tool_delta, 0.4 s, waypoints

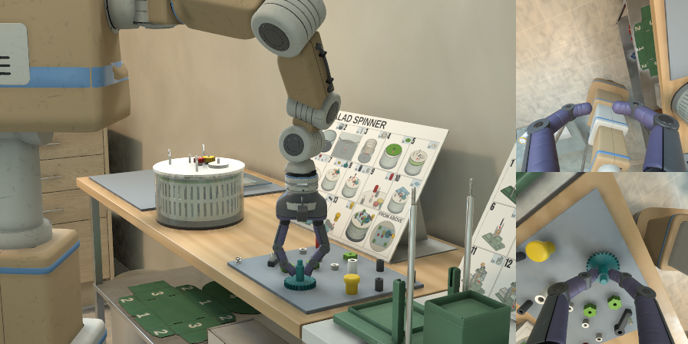R 76 458 1317, 0 100 0, -100 0 8, 11, tips 0 -12 146, 0 16 147. L -592 249 1863, -2 100 -1, 97 2 23, 26, tips 0 22 130, 0 -21 130. Base. Camera 500, 0 21 98, 100 1 0

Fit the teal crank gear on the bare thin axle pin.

R499500493500500500489t500522488i500468482 L500500500500500500501t500501499i500500500
